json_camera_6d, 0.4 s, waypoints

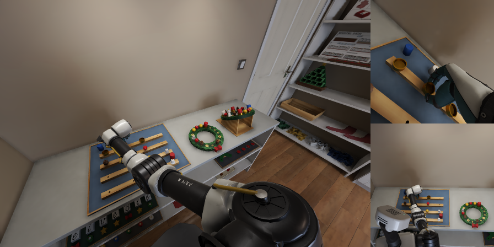R -388 129 783, -2 78 63, -62 -50 60, 29, tips 15 24 124, 24 68 126, 7 68 125, -10 40 62, -21 40 55. Base. Camera 1473, 2 -78 -63
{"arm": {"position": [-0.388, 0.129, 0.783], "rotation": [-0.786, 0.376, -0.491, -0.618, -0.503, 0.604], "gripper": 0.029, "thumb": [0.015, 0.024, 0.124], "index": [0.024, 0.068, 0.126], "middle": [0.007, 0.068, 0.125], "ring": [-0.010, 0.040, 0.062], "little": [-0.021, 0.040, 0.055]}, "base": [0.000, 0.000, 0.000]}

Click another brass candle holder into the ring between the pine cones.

{"arm": {"position": [-0.344, 0.082, 0.746], "rotation": [-0.851, 0.315, -0.421, -0.526, -0.543, 0.655], "gripper": 0.014, "thumb": [0.016, 0.042, 0.120], "index": [0.023, 0.057, 0.123], "middle": [0.006, 0.059, 0.122], "ring": [-0.010, 0.041, 0.058], "little": [-0.021, 0.041, 0.052]}, "base": [0.000, 0.000, 0.000]}
